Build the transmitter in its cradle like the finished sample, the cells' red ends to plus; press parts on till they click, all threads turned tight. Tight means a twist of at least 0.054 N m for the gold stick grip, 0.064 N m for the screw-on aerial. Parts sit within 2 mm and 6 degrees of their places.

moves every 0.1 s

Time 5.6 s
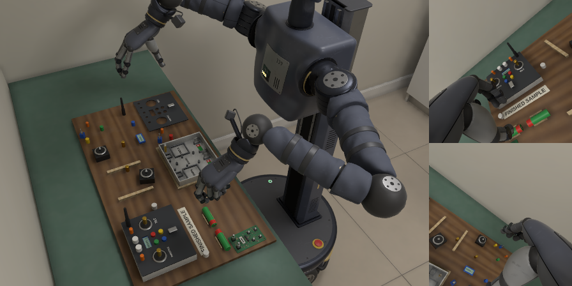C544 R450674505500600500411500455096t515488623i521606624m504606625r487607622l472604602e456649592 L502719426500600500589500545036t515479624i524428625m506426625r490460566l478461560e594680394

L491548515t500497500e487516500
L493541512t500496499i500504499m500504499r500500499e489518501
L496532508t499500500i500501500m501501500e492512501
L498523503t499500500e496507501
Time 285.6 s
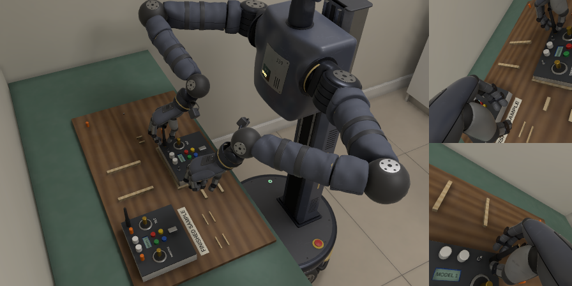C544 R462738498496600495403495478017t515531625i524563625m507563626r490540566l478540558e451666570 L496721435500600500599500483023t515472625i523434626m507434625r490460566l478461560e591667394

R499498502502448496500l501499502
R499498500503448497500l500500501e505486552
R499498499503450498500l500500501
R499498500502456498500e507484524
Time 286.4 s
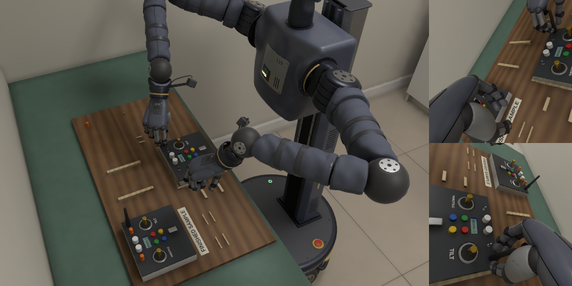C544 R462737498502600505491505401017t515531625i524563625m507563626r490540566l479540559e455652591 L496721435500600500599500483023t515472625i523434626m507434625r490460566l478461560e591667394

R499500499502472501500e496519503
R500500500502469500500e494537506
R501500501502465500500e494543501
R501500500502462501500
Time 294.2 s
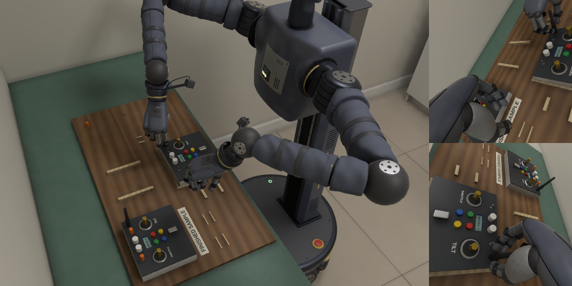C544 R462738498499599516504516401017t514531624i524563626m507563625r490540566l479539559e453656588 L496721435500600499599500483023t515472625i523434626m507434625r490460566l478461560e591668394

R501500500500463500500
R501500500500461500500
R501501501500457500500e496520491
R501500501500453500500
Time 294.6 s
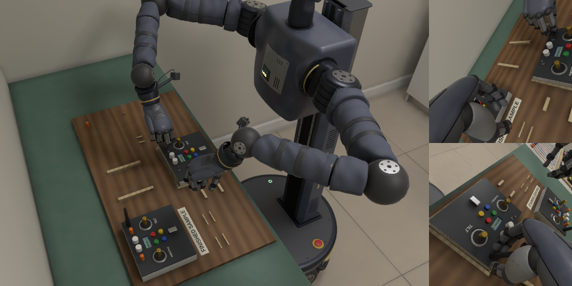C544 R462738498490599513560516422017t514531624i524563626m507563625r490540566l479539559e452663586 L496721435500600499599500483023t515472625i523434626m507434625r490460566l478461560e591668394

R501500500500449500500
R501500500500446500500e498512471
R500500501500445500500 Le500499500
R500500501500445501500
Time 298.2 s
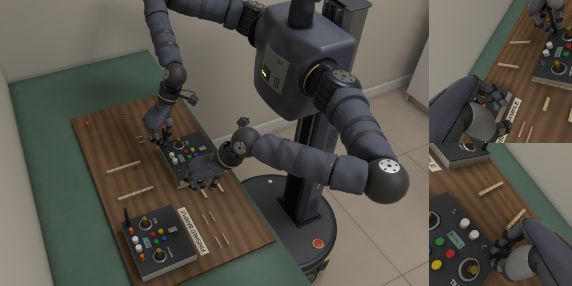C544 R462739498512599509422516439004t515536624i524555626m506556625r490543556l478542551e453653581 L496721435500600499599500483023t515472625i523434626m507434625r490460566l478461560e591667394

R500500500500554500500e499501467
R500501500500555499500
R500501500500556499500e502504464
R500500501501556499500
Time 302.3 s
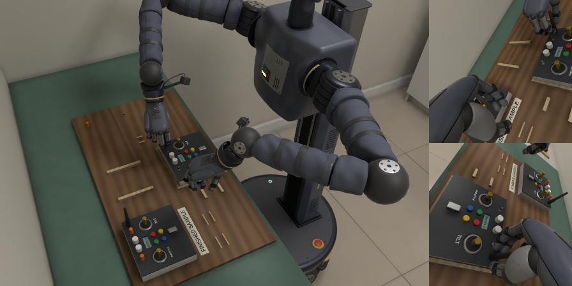C544 R462738498496599516525516405017t515531624i524563625m506563625r490541566l478539560e453657587 L496721435500600499599500483023t515472625i523434626m507434625r490460566l478461560e591668394

R501500501500458500500
R501500501500454500500
R501500500500450500500e496518478
R501500500499447500500
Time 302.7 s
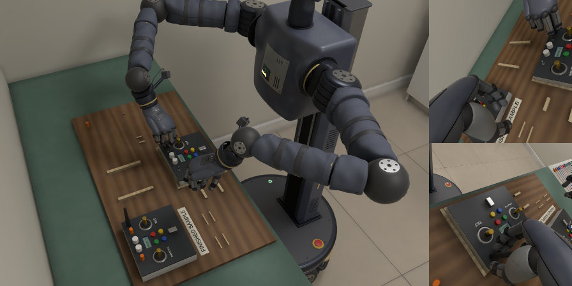C544 R462738498487599509581516444017t515531624i524563625m506563625r490541566l478539560e451667582 L496721435500600499599500483023t515472625i523434626m507434625r490460566l478461560e591667394

R501500500499446500500e499508469
R500501501500445501500
R500499501500445501500e502501465
R500500501500445500500
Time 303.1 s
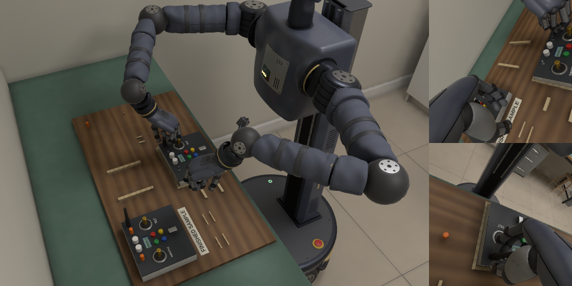C544 R462738498485599498598516512017t515531624i524563625m506563625r490541566l479539560e451670568 L496721435500600499599500483023t515472625i523434626m507434625r490460566l478461560e591667394

R499501501500445501500e504499471
R499502501500445501500t500501500
R499502501500445501500t500505500i500496500m500496500e505493478
R500503501501445501500
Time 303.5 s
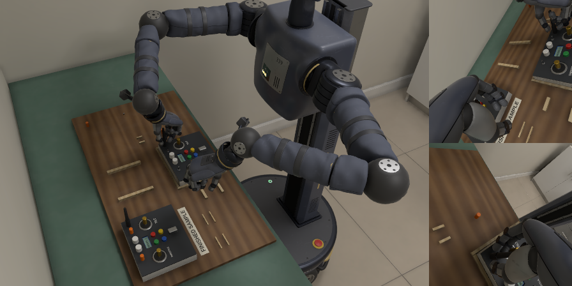C544 R462739498492599486549516586013t515533624i524561625m506561625r490541566l479539560e453669557 L496722435500600500599500483023t515472625i523434626m507434625r490460566l478461560e591667394

R499500500501460501500t500505500i500495500m500496500
R500499500500482500500t500505500i500495500m500496500
Rt500505500i500499500m500496500
Rt500502499i500498499m500500499
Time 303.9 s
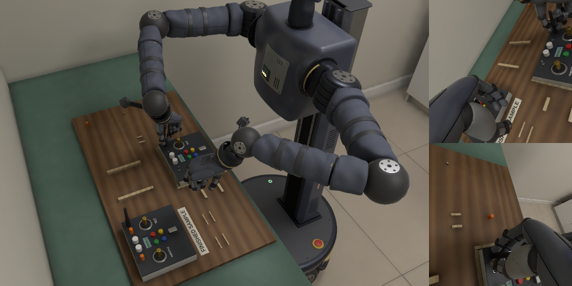C544 R462738498496599484524516596007t515536625i524558626m506557626r490541566l478539560e454668555 L496721435500600499599500483023t515472625i523434626m507434625r490460566l478461560e591668394

R500501500500515500500t501507497i499497498m500499498r500500498l500500498e500499500
R501501500500537500500t501509496i499496498m500498498r500500497l501500497
R501500500500551500500i499496499
R500500500500554500500t502507498r500500497l501501497e495506519
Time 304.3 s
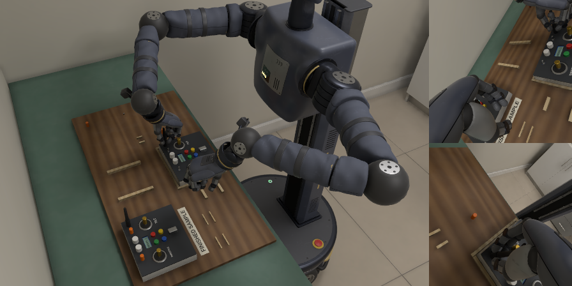C544 R462739498488599489572516568005t514538624i524558625m506558624r490541563l479539557e453670558 L496721435500600500599500483023t515472625i523434626m507434625r490460566l478461560e591668394

R500500500500555500500r500500497 Le500497500
R500500499499555500500t502508498i499495498m500496499l501500498e495503529
R500500499499555499500t503509497r500500497l500500498e496499532 Le501504500
R500500499499555500500t503511497i499495499m500496499l500500498
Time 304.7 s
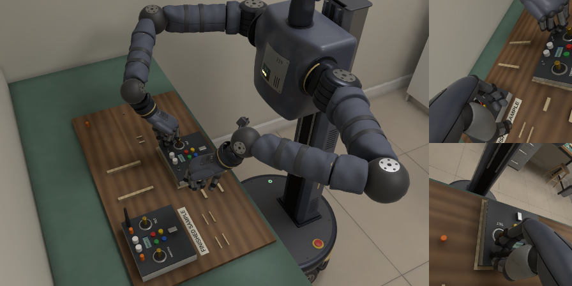C544 R461739498484599501598516492005t514538624i524558625m506557624r490540560l479539554e451670569 L496722435500600500599500483023t515472625i523434626m507434625r490460566l478461560e591667394

R500500500500555500500t502508498m500497499r500501497l500500498e499496534
R500499499500554500500t503510497r500501497l500501498
R500500499500553500500m500496498e502487528
R500500499499550500500t502507498i499496498m500498499r499501498e504477522
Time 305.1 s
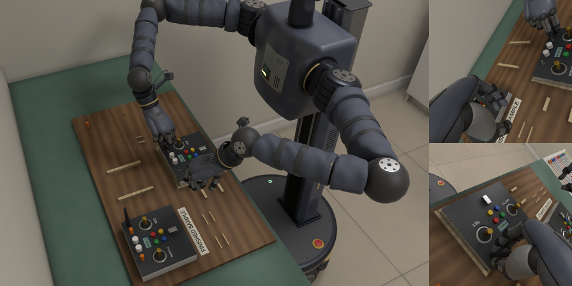C544 R461739498490599513562517424005t514538624i524557626m507557625r490541557l479540552e451667583 L496721435500600499599500483023t515472625i523434626m507434625r490460566l478461560e591667394

R500500499499546500500t503508497l500501499
R500500499499541500500t503510497i499495498m499497499r499501499e505473507
R500500499500537499500t503509497i499496499m499498499r500501499l500501499
R500500499500536499500t503511497i498495499
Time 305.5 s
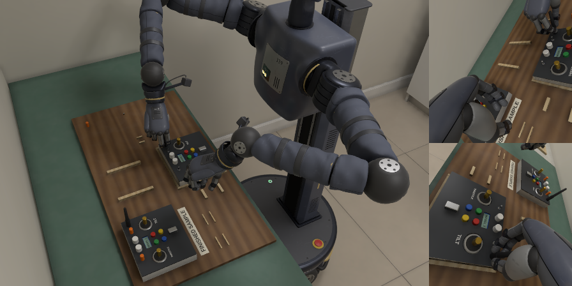C544 R462739498499599516508516402005t514537624i524557625m506556624r490542556l478542551e453656587 L496721435500600499599500483023t515472625i523434626m507434625r490460566l478461560e591667394

R500500499500536500500t503511496i498495498m500498499e502492499
R499500499500536500500
R499500499500537500500
R499500500501541500500
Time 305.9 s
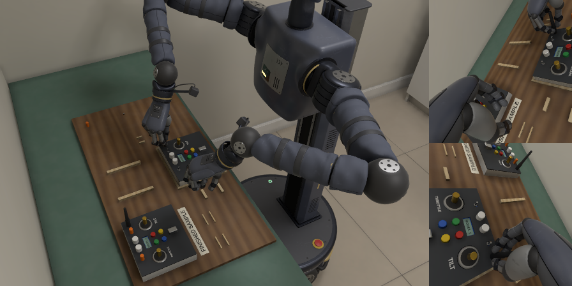C544 R462739498508599514455516412005t514537624i523557625m506557624r490543556l478542551e454653586 L496721435500600499599500483023t515472625i523434626m507434625r490460566l478461560e591667394

R499500500501546500500
R499500499501551500500e497503475
R499500500500554500500
R499500500500555501500e500503463
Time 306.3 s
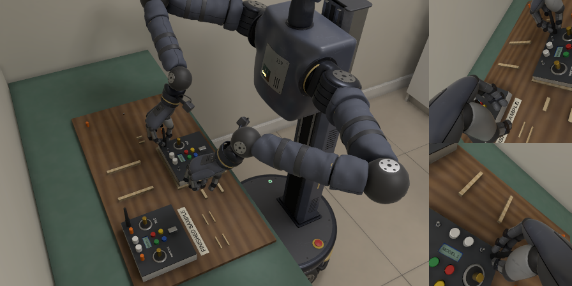C544 R462739498515599506411516458005t514537624i524557625m506557624r490543556l478542551e453655577 L496721435500600499599500483023t515472625i523434626m507434625r490460566l478461560e591667394

R499500500501556500500
R499500500501556500500e502506464
R499500500501556500500
R500500500501555500500
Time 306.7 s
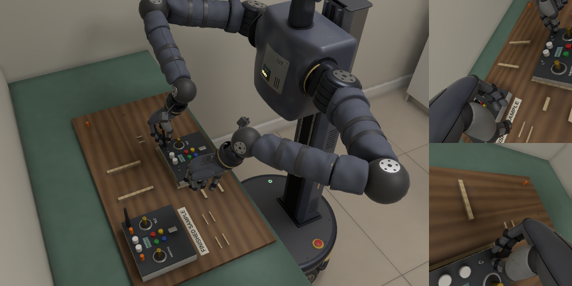C544 R462739498514599493409516538005t514537624i523557625m506557624r490543556l478542551e453658562 L496721435500600499599500483023t515472625i523434626m507434625r490460566l478461560e591667394

R500500500501554499500e503511477
R500500500501537499500
R500500500501515500500
hold
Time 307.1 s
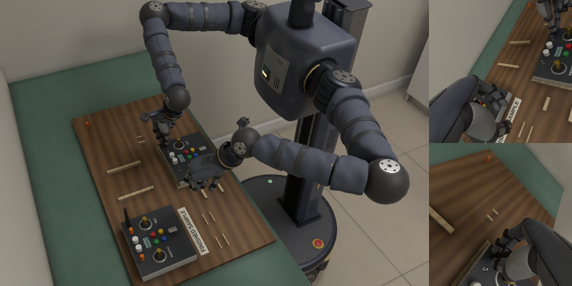C544 R462739498508599487441516579005t514537624i523557625m506557624r490543556l478542551e454661556 L496721435500600499599500483023t515472625i523434626m507434625r490460566l478461560e591667394

hold
Rt503507498i499497499m500498499
Rt500501500i500499500m500499500
Rt500499500i500501500m500501500
Rt500497500i500503500m500503500
Rt500497500i500504500m500504500
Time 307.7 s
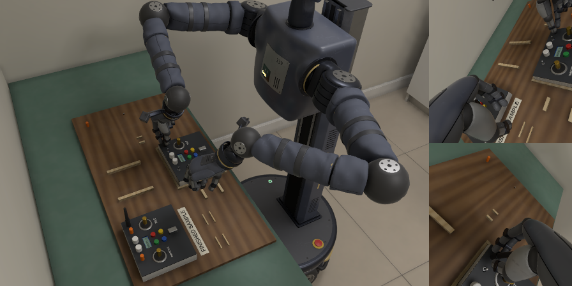C544 R462739498509599487441516579009t514535624i523559625m506558624r490543556l478542551e454661556 L496721435500600499599500483023t515472625i523434626m507434625r490460566l478461560e591667394

Rm500504500
Rt501498500m500502500r500499502l500499501
Rt501498500m500501501r500497503
Rt501498500m500501501r500498506l501498505
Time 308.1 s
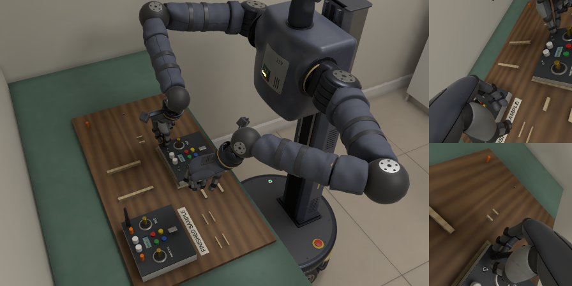C544 R462739498509599487441516579014t514533624i524562625m506561624r490541557l478541552e454661556 L496721435500600499599500483023t515472625i523434626m507434625r490460566l478461560e591667394

Ri500501500r500499504l501499504
R500499500500492500500r500500503l501498504
R499499500500471500500m501501500r500500502l501498503
R499499500500453500500r500500502l501499503
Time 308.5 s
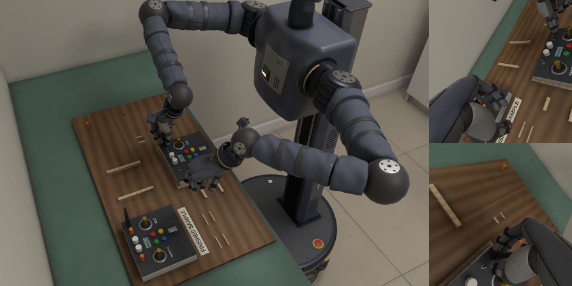C544 R462739498512599490421516559016t515531624i524563625m506562625r490540562l479538557e454660558 L496721435500600500599500483023t515472625i523434626m507434625r490460566l478461560e591667394

R500498500500446500500r500500502e497488526
R500498500500445500500r500500502
R500498499500445500500r500500502l500501501e498491533
R500499499500445500500r500500502
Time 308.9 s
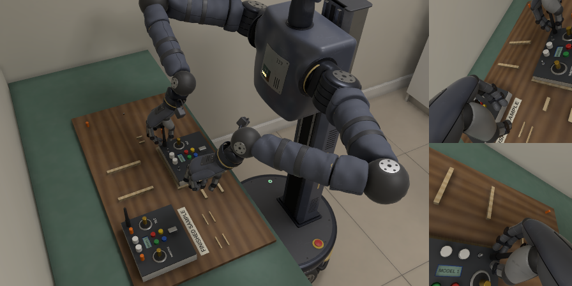C544 R462738498516599503403516481016t515531624i524563625m507563625r490540565l479539559e453656570 L496721435500600500599500483023t515472625i523434626m507434625r490460566l478461560e591667394

R500499499500445500500e500496535
R500500500500446500500l500500501
R500500500499448500500e503497527
R501500500499451500500e504491518
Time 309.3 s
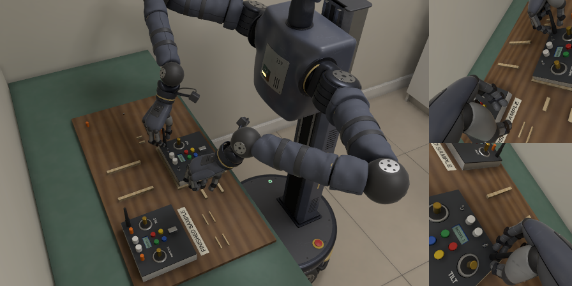C544 R462738498508599514447516417016t515531624i524563625m507563625r490540566l479539560e453654583 L496721435500600499599500483023t515472625i523434626m507434625r490460566l478461560e591667394

R500499499500457500500
R500499499500463500500
R500500500500465500500
R500500500500464500500e496521508
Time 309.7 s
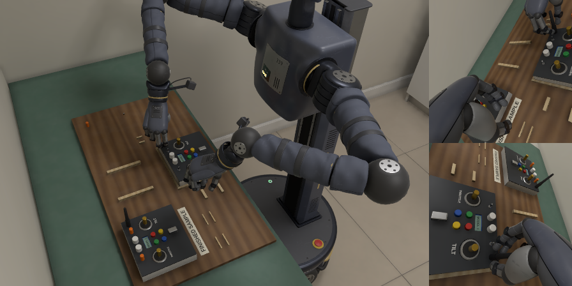C544 R462738498500599516500516401016t515531624i524563625m507563625r490540566l479539560e454653586 L496721435500600500599500483023t515472625i523434626m507434625r490460566l478461560e591667394

R500500500500463500500
R500501501500462500500
R501500501500458500500
R501500501500454500500
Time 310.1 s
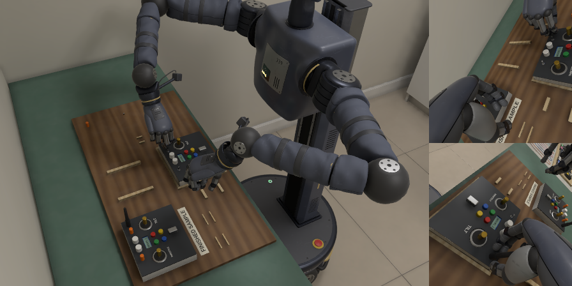C544 R462738498491599514556516419016t515531624i524563625m507563625r490540566l479539560e452664586 L496721435500600499599500483023t515472625i523434626m507434625r490460566l478461560e591667394

R501500500500450500500e497515479
R501501500500447500500
R501500500500445500500e499508468
R500500501500445500500
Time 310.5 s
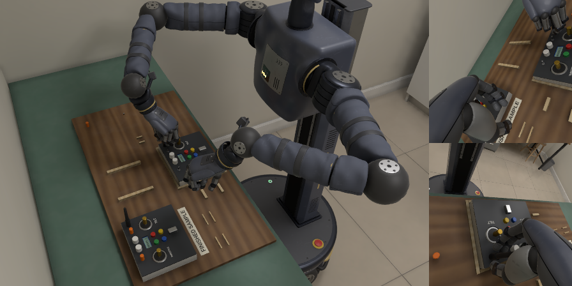C544 R462738498484599503597516484016t515531624i524563625m507563625r490540566l479539560e451670575 L496721435500600499599500483023t515472625i523434626m507434625r490460566l478461560e591668394

R500500501500445500500e502503465
R500501501500445501500
R500501501500445501500e504498472
R499502501500445501500t500501500i500499500m500498500 Le500501500
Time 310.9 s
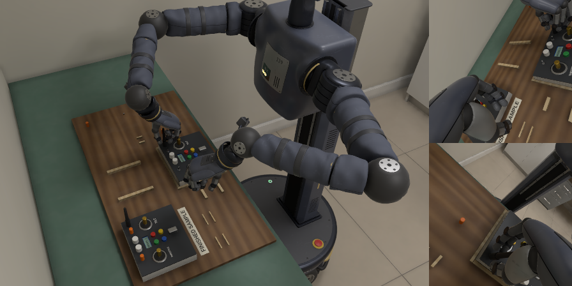C544 R462738498488599490578516561016t515531624i524563625m507563625r490540566l479539560e452671562 L496721435500600499599500483023t515472625i523434626m507434625r490460566l478461560e591667394

R499502501500445501500t500504500i500495500m500495500e505492477
R499502501501446500500
R499500500501462500500t500504500i500495500m500495500
R500501501500484500500t500504500i500495500m499500500
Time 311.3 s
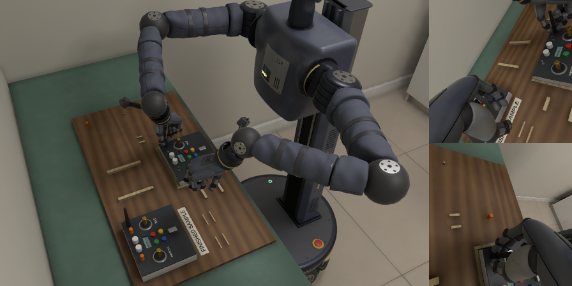C544 R462739498496599485525516596008t515535624i524558626m507558626r490540566l479539560e454669555 L496721435500600500599500483023t515472625i523434626m507434625r490460566l478461560e591667394

Ri500499500
R500500500t500502499i499498499m500498499
Rt501507497i499497498m500495498r500500498l500500498
Rt501505498i499497499m500496499r500500497l501500497
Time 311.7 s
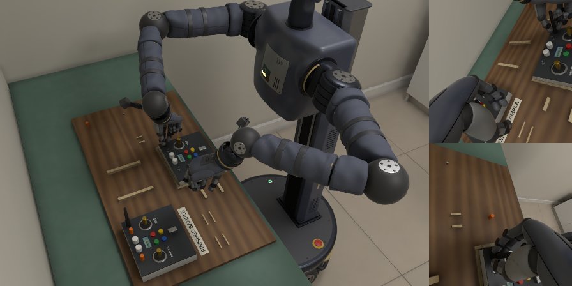C544 R462739498496599485524516596006t515536624i524558625m506557625r490540565l479539559e454668555 L496721435500600500599500483023t515472625i523434626m507434625r490460566l478461560e591667394

R500500500500501500500
R500500500500517500500t501506498i499496499m500497499r500500497l501500497
R501500500500539500500t501507498r500500497e498503507
R501500499500551500500m500496498l500500498
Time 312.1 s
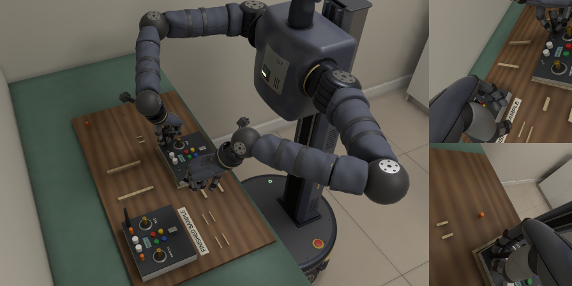C544 R462739498490599487558516580006t514536624i524557625m506557625r490540561l479539555e453669556 L496721435500600500599500483023t515472625i523434626m507434625r490460566l478461560e591667394

R500500499500554500500r500500497l500500498
R500500499500555500500t502507498l500501498e495505525
R500500499500555500500t502508498r500501497l500501498
R500500499499555500500i499495498l500501498e496498532 Le501498500
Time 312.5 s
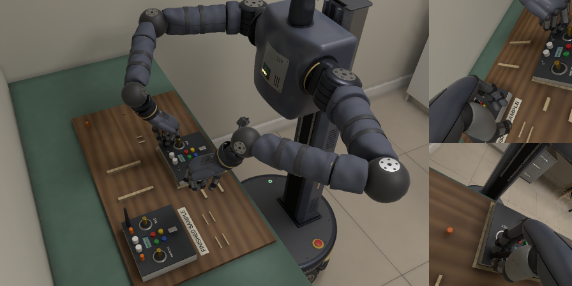C544 R462739498484599499598516511005t515537624i524557625m506557625r490540558l479540553e451672566 L496721435500600499599500483023t515472625i523434626m507434625r490460566l478461560e591666394

R500500500499554500500t502509497m500496498 Le501504500
R499499500500554500500r500501498l500501499
R499500499500555500500t502510497l500501499e501490533
R500500499500553500500i499494498m499495498
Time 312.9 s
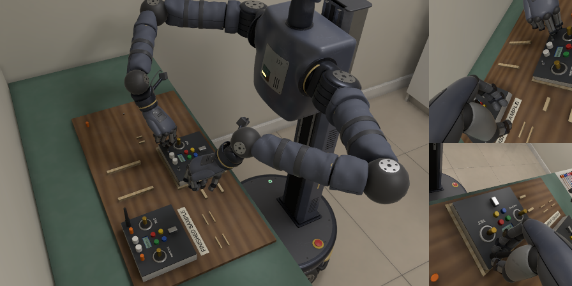C544 R461739498487599510581516443005t515537624i524557625m507557625r490541557l478541552e451669580 L496721435500600500599500483023t515472625i523434626m507434625r490460566l478461560e591667394

R500500499499550500500r499502499l500501499e504478522
R500500499499546500500
R499499499500541500500e505472506
R499499499500538499500
